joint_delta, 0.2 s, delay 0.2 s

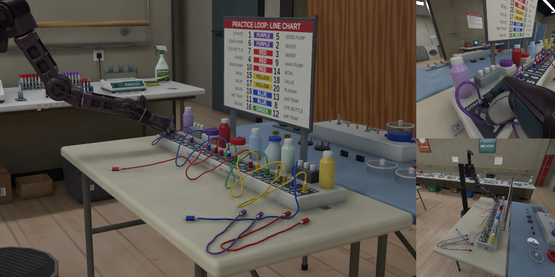R joints 18 13 50 56 -2 -19 52, 475 -546 55, 72 -5 -69, 0 -100 7, 0, tips 16 30 104, 14 47 105, 6 38 52, -8 36 47, -18 35 43. Torso joints 747. Base. Camera -1325 -1784 526, 84 50 -22, 51 -86 0

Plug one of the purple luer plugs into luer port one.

R499496501506497489499500t499521491i504478489m500499502r500500501l500500500 B500500500
